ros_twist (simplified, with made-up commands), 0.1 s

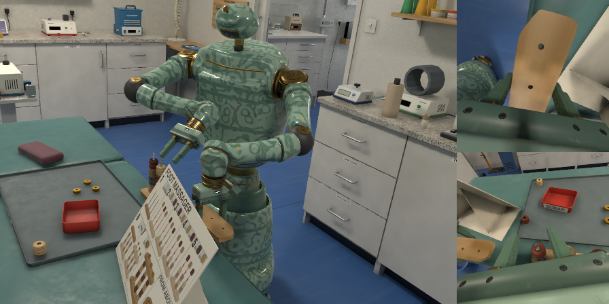R 522 23 901, 82 -9 -57, -10 -99 2, 50. L 606 257 791, 0 0 -100, 92 -39 0, 68. Base. Camera 1546 873 1463, -79 -48 -37, -55 83 8

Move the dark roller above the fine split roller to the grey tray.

right_twist: {linear: {x: 0.001, y: -0.004, z: -0.062}, angular: {x: 0.04, y: -0.01, z: 0.01}}
right_gripper: {position: 0.050}
left_twist: {linear: {x: 0.000, y: 0.000, z: 0.000}, angular: {x: 0.00, y: 0.00, z: 0.00}}
left_gripper: {position: 0.063}
cmd_vel: {linear: {x: 0.000, y: 0.000}, angular: {z: 0.00}}
